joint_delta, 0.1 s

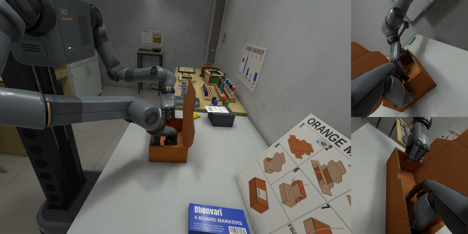R joints 15 61 -47 113 52 -40 -10, 495 -192 821, 8 -6 -100, 57 82 0, 26, tips 17 17 124, 26 76 125, 6 44 75, -13 40 67. L joints 14 14 -31 102 51 -69 -50, 490 -28 849, 11 -16 -98, -8 98 -17, 0, tips 17 -36 122, 24 -57 123, 6 -46 61, -14 -43 57. Torso joints 716. Base. Camera 519 -720 1249, 1 88 -47, 100 3 8

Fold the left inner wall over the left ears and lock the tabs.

R521450492467451474542504t500500501i501507501m500500500r500500500 L546513526435567484439500t501488496i499511496m500501502r500500500 B500500500
